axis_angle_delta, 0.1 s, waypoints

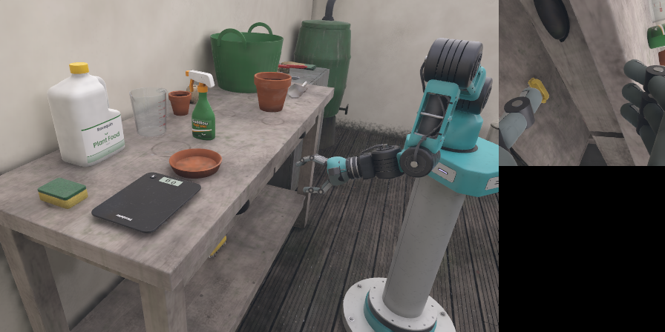R 577 6 875, 69 -61 -39, 4 -50 87, 62, tips 0 -39 122, 19 37 123, 0 37 123, -19 37 123. Camera 1063 767 1361, -34 -82 -46, -93 36 3

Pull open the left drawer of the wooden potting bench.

position: 2.0 -0.1 -2.1; rotation: -0.97 -0.05 0.24 5.2; gripper: 6.2; thumb: 0.0 0.0 0.0; index: 0.0 0.1 0.0; middle: 0.0 0.1 0.0; ring: 0.0 0.1 0.0
